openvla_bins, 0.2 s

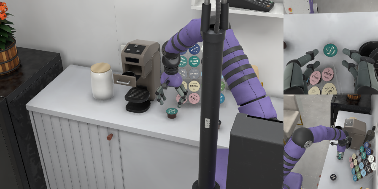R 130 31 1780, 5 84 54, -92 -17 34, 62, tips 18 -39 147, 18 39 146, -18 39 146, -18 -39 146. Camera 1069, -5 -84 -54

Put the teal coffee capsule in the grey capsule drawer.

129 136 132 128 128 128 106 128 131 128 128 125 128 128 125 128 128 131 128
